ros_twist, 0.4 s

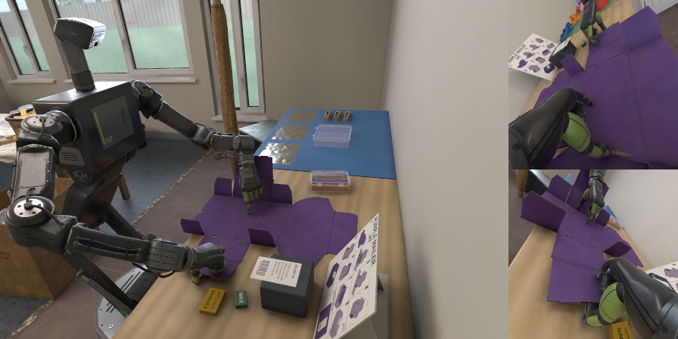R 537 -257 3, 3 16 -99, 40 90 16, 26, tips 16 18 106, 16 75 107, 6 44 74, -10 40 66, -22 39 60. L 531 76 16, 1 -1 -100, -46 89 -1, 58, tips 15 4 124, 15 -94 126, 6 -44 73, -10 -40 65, -22 -39 59. Base. Camera 904 -820 658, -31 83 -46, 95 31 -8

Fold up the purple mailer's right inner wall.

right_twist: {linear: {x: 0.001, y: 0.004, z: 0.005}, angular: {x: -0.02, y: 0.00, z: 0.00}}
right_gripper: {position: 0.026}
right_thumb: {thumb_x: 0.000, thumb_y: 0.000, thumb_z: 0.000}
right_index: {index_x: 0.000, index_y: 0.000, index_z: 0.000}
right_middle: {middle_x: 0.000, middle_y: 0.000, middle_z: 0.000}
right_ring: {ring_x: 0.000, ring_y: 0.000, ring_z: 0.000}
right_little: {little_x: 0.000, little_y: 0.000, little_z: 0.000}
left_twist: {linear: {x: 0.000, y: 0.001, z: 0.000}, angular: {x: 0.00, y: 0.00, z: 0.00}}
left_gripper: {position: 0.056}
left_thumb: {thumb_x: 0.000, thumb_y: 0.000, thumb_z: 0.000}
left_index: {index_x: 0.000, index_y: 0.000, index_z: 0.000}
left_middle: {middle_x: 0.000, middle_y: 0.000, middle_z: 0.000}
left_ring: {ring_x: 0.000, ring_y: 0.000, ring_z: 0.000}
left_little: {little_x: 0.000, little_y: 0.000, little_z: 0.000}
cmd_vel: {linear: {x: 0.000, y: 0.000}, angular: {z: 0.000}}
